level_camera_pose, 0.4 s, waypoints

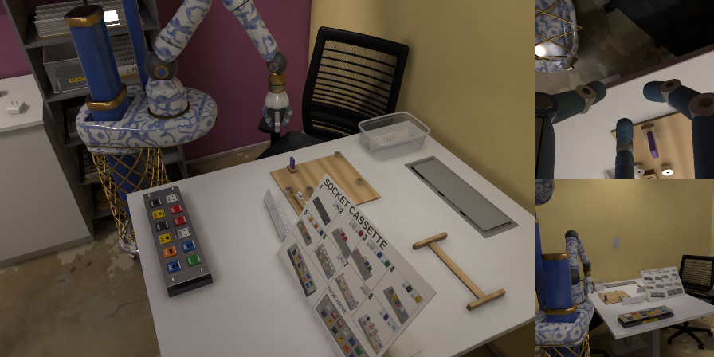R 21 846 1331, 0 100 0, 87 0 -49, 40, tips 0 -28 147, 25 14 146, -24 13 146. Base. Camera 962, -1 64 77, 100 2 0
R505711583500600500587500451040t500500500i500500500m500500500 B500500500

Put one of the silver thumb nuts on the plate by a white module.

R521713546500600500587500451040t500499500m500500499
